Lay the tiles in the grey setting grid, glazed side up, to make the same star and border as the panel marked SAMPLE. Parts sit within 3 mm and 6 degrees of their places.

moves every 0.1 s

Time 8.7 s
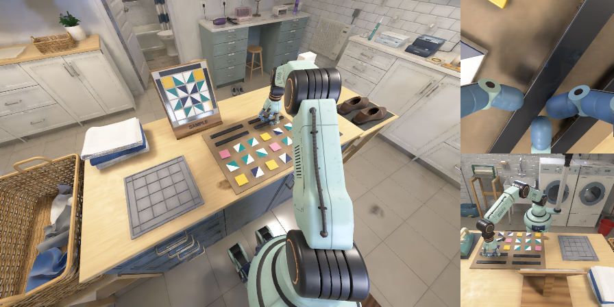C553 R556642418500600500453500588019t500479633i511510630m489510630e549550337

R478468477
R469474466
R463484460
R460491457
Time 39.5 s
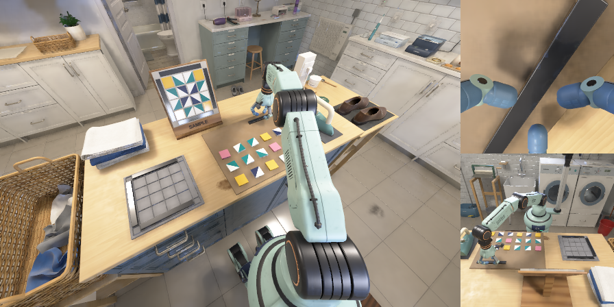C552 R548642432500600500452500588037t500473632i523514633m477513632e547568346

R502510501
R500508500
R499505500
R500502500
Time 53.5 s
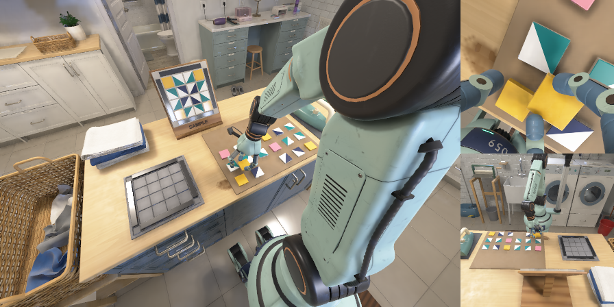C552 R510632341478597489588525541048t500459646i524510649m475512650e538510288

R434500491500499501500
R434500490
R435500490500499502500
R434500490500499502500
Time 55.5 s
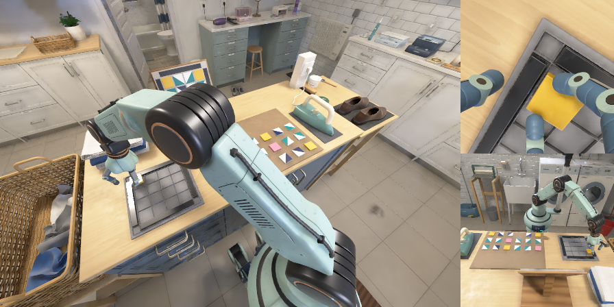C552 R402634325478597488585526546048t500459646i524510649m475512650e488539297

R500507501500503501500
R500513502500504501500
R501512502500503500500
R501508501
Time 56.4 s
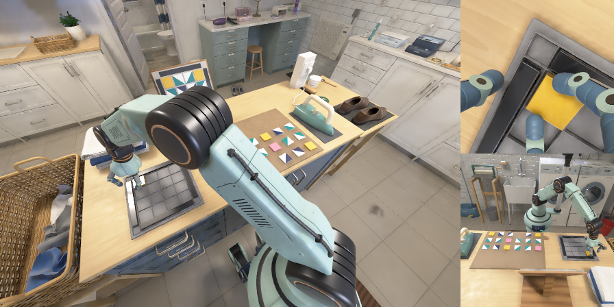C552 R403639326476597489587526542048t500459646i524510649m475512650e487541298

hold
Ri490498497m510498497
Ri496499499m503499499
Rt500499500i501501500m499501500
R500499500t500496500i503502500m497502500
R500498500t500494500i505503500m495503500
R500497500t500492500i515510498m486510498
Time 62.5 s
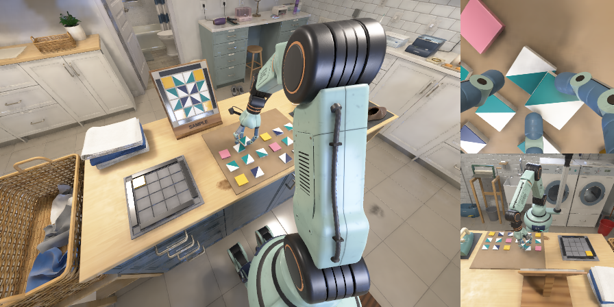C552 R518633376480597485576525559047t500459646i526512650m476510649e537525314

R447495475499479500500
R445500475499478500500
R446500475500478501500
R444500474500478501500
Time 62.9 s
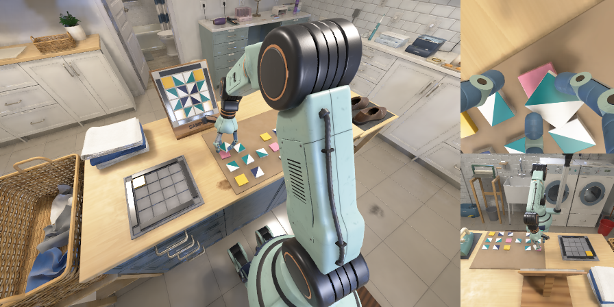C553 R491631364487597478550525583047t500459646i526512650m476510649e527524310

R444500474500478501500
R444500475499478501500
R444500475499478500500
R445500475500478500500
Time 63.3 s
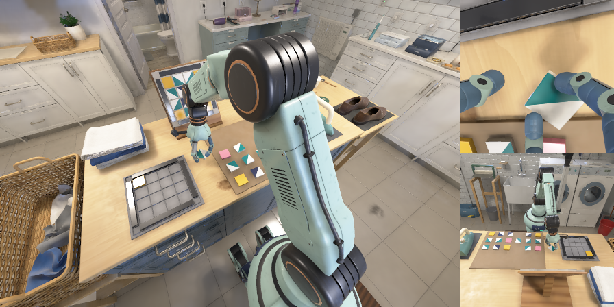C552 R470631354495597475523526594047t500459646i526512650m476510649e515527308

R445500475500478501500
R446500475499478501500
R445500474499478501500
R444501474500478501500
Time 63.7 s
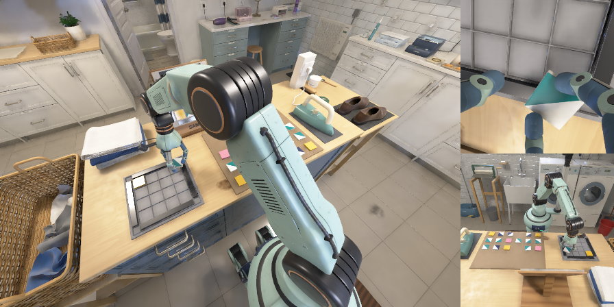C552 R443631341504597474486526595047t500459646i526512650m476510649e502534306

R446501475500479501500
R449501476500480500500
R454502479500482500500
R466505484500486501500
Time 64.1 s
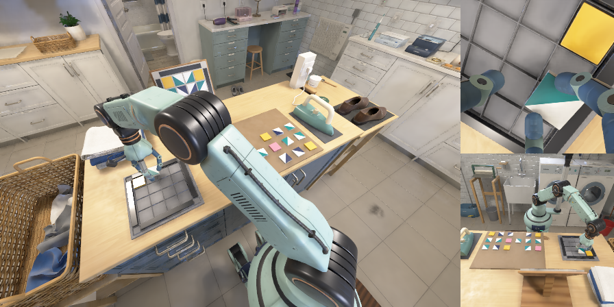C552 R421632332512597477459526587047t500459646i526512650m476510649e486546303

R482507491500493501500
R493505497500497501500
R498502499
hold
hold
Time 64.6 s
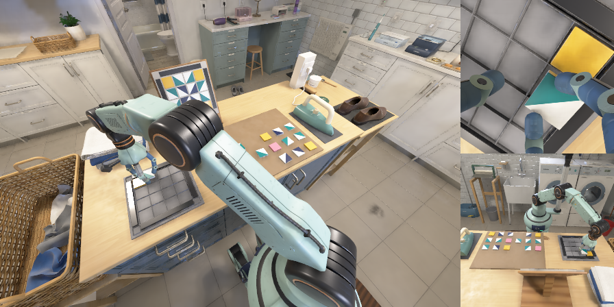C552 R418634330512597477454526585047t500459646i526512650m476510649e482550302

R502506500500499500500
R504513500500498500500
R502512500
R500508500
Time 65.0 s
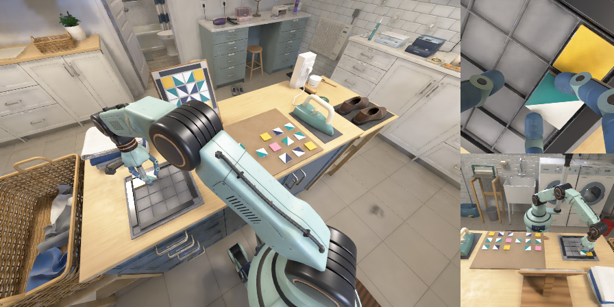C552 R419638330513597478453526584047t500459646i526512650m476510649e482551303

R500505500
R500503500
R500502500
hold
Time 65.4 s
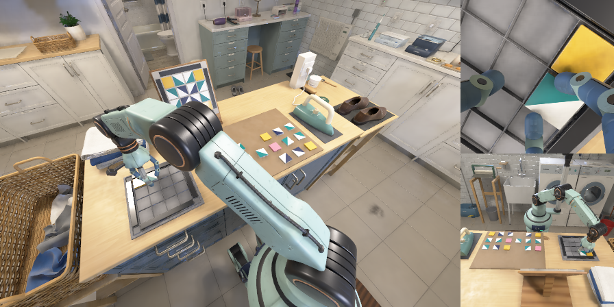C552 R419639330513597478453526584047t500459646i526511650m476510649e482551303

hold
R500500500i493499498m507499498
Ri500501500m500499500
Rt500498500i502501500m498501500
R500499500t500495500i504502500m496503500
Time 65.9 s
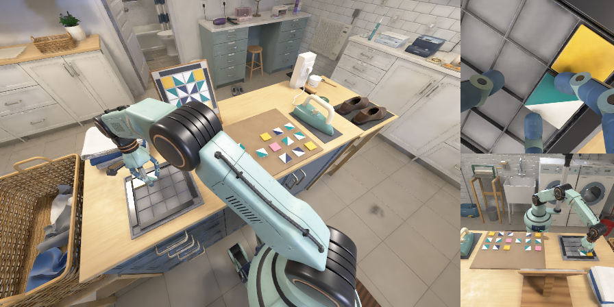C552 R419639330513597478453526584048t500459646i526511650m476509649e482551303

Rt500489500i513509498m488509498
R500497500t500494500i514510497m487510498
R502492501t500499500i511510497m491508498
R507487503500499500500t500506500i505505498
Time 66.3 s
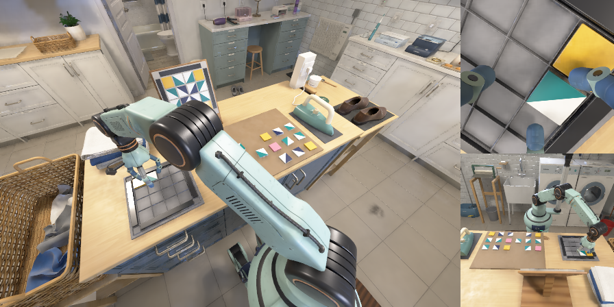C552 R419637330513597478453526584072t500451646i538520647m464519647e483550303

R522484509t500508500i499501499m500502499
R537484515i497499500
R547489520500499500500
R553496522
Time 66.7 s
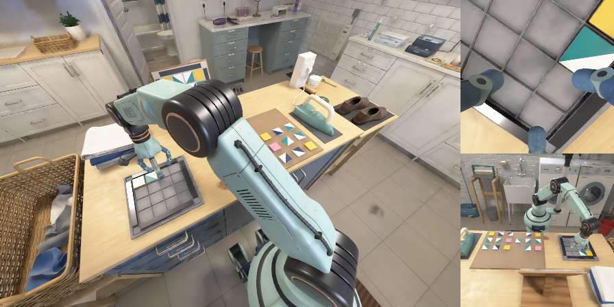C552 R434631336512597478451525584067t500459646i536521646m464520647e492540304

R554499522500498499500
R553500522
R554500523500499499500
R556500523
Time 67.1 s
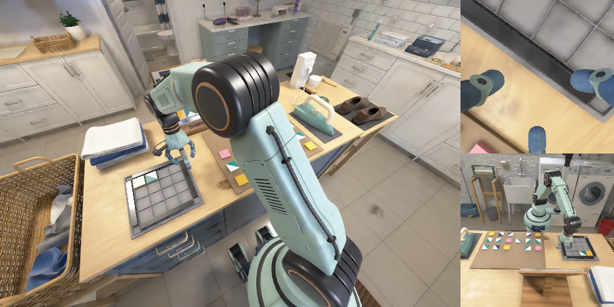C552 R458631346513597478450526583066t500459646i536521646m464520647e505531306

R554500522500498499500
R553499522
R554499523500499500500
R553500522500499500500
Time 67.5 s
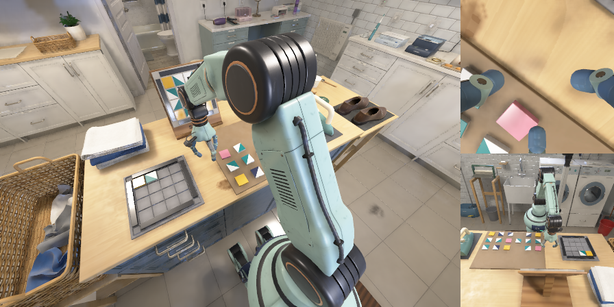C552 R482631356513597478448526582066t500459646i536521646m464520647e516527308

R554500522500498499500
R553501522
R550503521500499499500
R546505519
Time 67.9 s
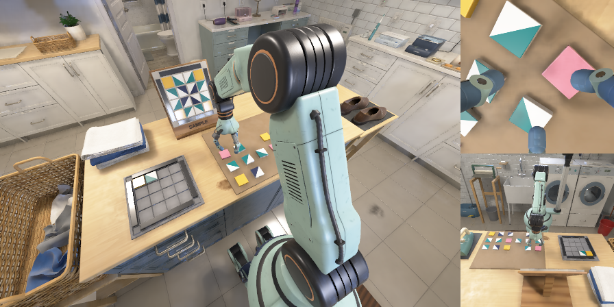C552 R503632364513597478447526581066t500459646i536521646m464520647e525526311

R532508513501499499500
R517509507
R506506503
hold
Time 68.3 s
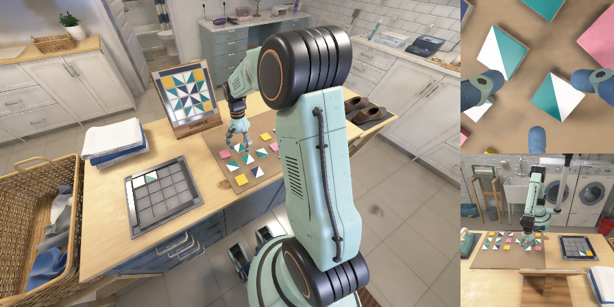C552 R515635369514597479446526580066t500459646i536521646m464520647e528527314

R500500500
hold
R500501500
R501507499
R502513499
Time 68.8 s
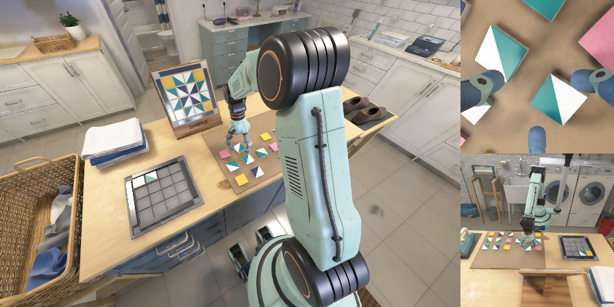C552 R515637369515597479446526580066t500459646i536521646m464520647e527527314

R502511500
R501507500
R500504500
hold
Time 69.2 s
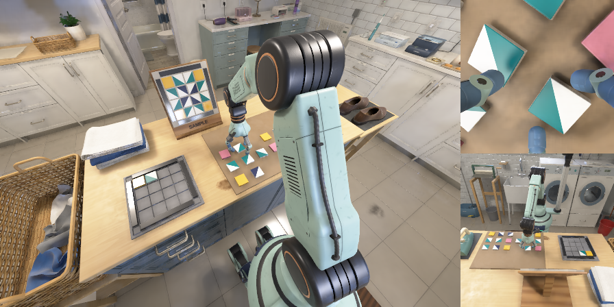C552 R516640369515597479446526580066t500459646i536521646m464520647e527528316

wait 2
Ri491495501m509495502
Ri492495502
Ri491495501m509495501
Ri490494500m511494499
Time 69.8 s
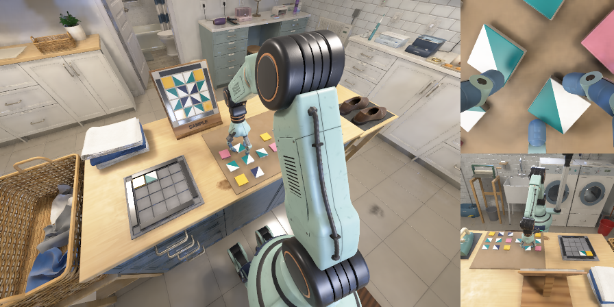C552 R516640369515597479446526580055t500459646i528517648m472516648e527528316

Ri489493499m512493498
Ri489494499m512494498
Ri487494497m513494497
Rm514496496
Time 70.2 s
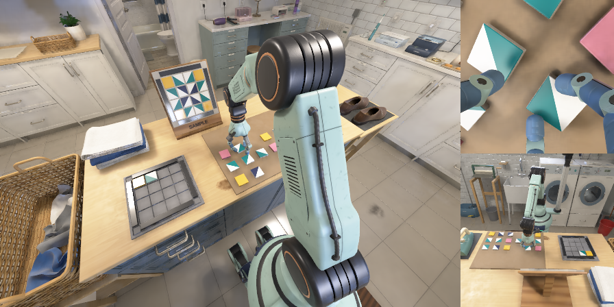C552 R516640369514597479446525580048t500459646i525512649m475512649e527528315

Ri487496497
Ri487498497m514498496
hold
hold
R499494499
